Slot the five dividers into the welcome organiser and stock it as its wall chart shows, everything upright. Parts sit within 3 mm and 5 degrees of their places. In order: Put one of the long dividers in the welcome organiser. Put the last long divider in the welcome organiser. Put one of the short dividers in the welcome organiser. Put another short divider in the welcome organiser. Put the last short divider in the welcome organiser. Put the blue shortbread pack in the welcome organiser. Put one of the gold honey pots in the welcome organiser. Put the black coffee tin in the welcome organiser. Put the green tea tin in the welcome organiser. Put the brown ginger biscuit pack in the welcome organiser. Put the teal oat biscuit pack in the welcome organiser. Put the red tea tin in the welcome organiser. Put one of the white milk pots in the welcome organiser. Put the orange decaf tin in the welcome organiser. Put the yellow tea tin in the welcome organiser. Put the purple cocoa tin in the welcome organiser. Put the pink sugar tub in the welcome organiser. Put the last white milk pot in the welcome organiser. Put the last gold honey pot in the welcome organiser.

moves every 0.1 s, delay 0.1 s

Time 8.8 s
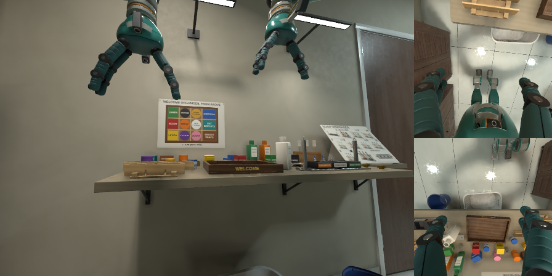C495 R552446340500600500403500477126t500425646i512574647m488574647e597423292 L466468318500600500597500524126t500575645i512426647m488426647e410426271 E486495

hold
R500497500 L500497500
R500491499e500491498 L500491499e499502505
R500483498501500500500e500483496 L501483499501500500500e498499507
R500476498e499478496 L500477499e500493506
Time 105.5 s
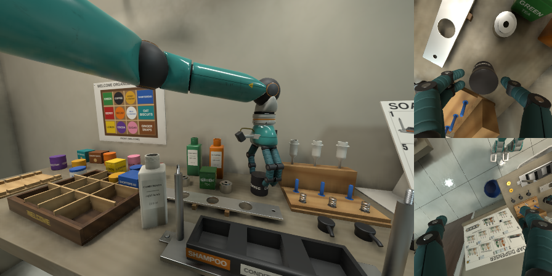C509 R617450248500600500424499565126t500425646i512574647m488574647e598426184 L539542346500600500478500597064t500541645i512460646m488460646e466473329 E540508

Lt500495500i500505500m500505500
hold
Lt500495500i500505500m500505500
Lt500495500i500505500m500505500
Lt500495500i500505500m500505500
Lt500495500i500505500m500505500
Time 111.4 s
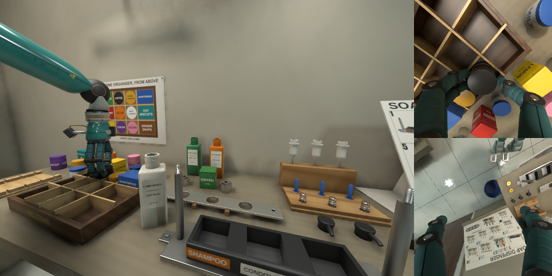C509 R617450248499600500424499565126t500425646i512574647m488574647e598426184 L417540356500600500471500596046t500532645i512469647m488468647e381450298 E540508

Lt500509500i500491500m500492500
Li500493500
Lt500504500
hold
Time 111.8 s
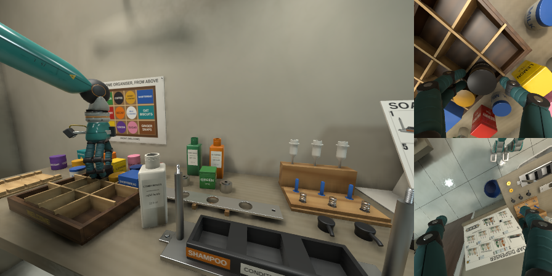C509 R617449248500600500424499565126t500425646i512574647m488574647e598426184 L417540356500600500471500596063t500541645i512460647m488461647e381450298 E540508

hold
hold
L500495500
L501490500500501500500
L503486499500504500500
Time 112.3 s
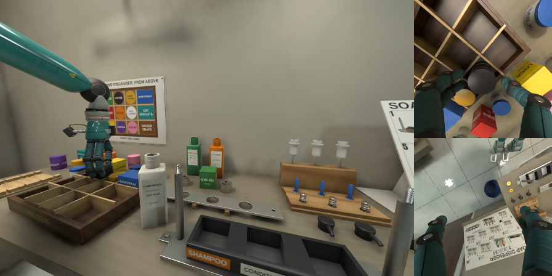C509 R617449248500600500424499565126t500425646i512574647m488574647e598426184 L417538356500600500471500596064t500541645i512460647m488460647e381450297 E540508

L505486497500507500500
L509490495500512500500
L512496494500517500500
L513499494500519500500
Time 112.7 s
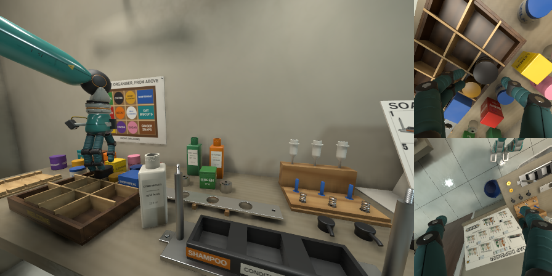C509 R617449248500600500424499565126t500425646i512574647m488574647e598426184 L421534354500600500488500599064t500541645i512460647m488460647e380449296 E540508

L513500494500519500500
L514500493500518500500
L514500493500519500500
L513500493499519500500
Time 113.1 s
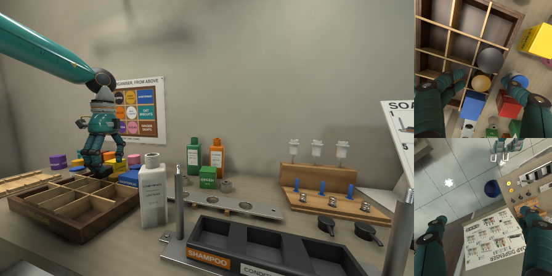C509 R617449248500600500424499565126t500425646i512574647m488574647e598426184 L427534351500600500516500599064t500541645i512460647m488460647e381449297 E540508

L513500494499518500500
L513502494500518500500
L511504494500516500500
L508510495500512500500
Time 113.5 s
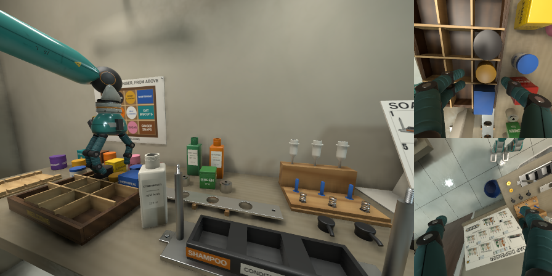C509 R617449248500600500424499565126t500425646i512574647m488574647e598426184 L432535348500600500541500591064t500541645i512460647m488460647e382450299 E540508

L505516497500507500500
L502517499500503500500
L500514500
L500508500
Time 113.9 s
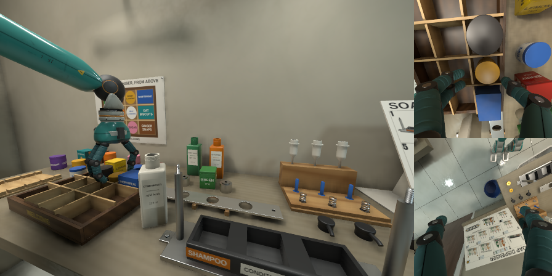C509 R617449248500600500424499565126t500425646i512574647m488574647e598426184 L433541347500600500547500588064t500541645i512460647m488460647e383451301 E540508

L500504500
L500502500
hold
hold
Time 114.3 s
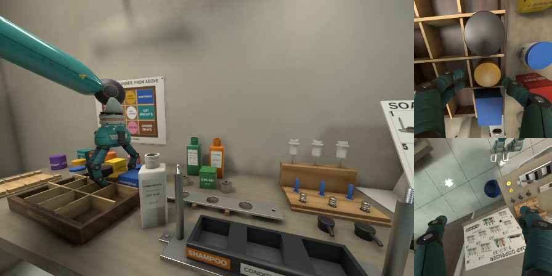C509 R617449248500600500424499565126t500425646i512574647m488574647e598426184 L433542347500600500547500588064t500541645i512460647m488460647e384451301 E540508

hold
L499500498
L498500496
L498500495
L498500496
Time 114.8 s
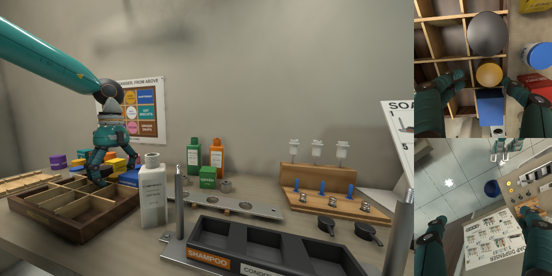C509 R617449248500600500424499565126t500425646i512574647m488574647e598426184 L433542346500600500547500588065t500541645i512460647m488460647e383451300 E540508

hold
L500500499
L502500501
L503500502
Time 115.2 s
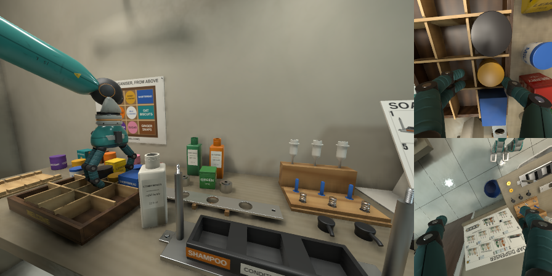C509 R617449248500600500424499565126t500425646i512574647m488574647e598426184 L433542346500600500547500588065t500541645i512460647m488460647e383451300 E540508

hold
hold
hold
L500496500
L500490500
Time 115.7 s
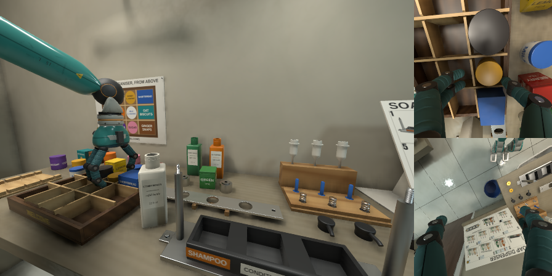C509 R617449248500600500424499565126t500425646i512574647m488574647e598426184 L433542346500600500547500588065t500541645i512460647m488460647e383451301 E540508

L501481500500499500500
L504474501500497500500e496500495
L513475502500489500500
L524480504500481500500
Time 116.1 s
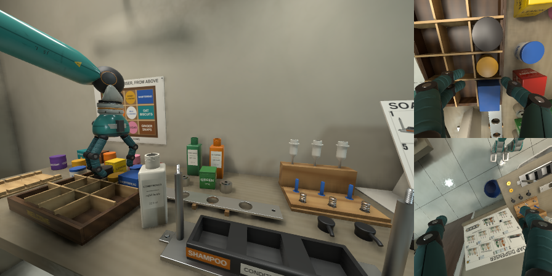C509 R617449248500600500424499565126t500425646i512574647m488574647e598426184 L436532346500600500540500592065t500541645i512460647m488460647e382450299 E540508

L537489506500471500500
L549495509500462500500
L556500510500456500500
L559500510500453500500
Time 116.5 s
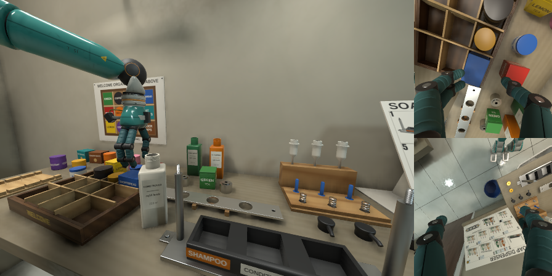C509 R617450248500600500424499565126t500425646i512574647m488574647e598426184 L455529350500600500489500599065t500541645i512460647m488460647e392454312 E540508

L560500510501451500500
L560500510501451500500e547510531
L559500510501452500500e550508527
L558500510501453500500e550507522
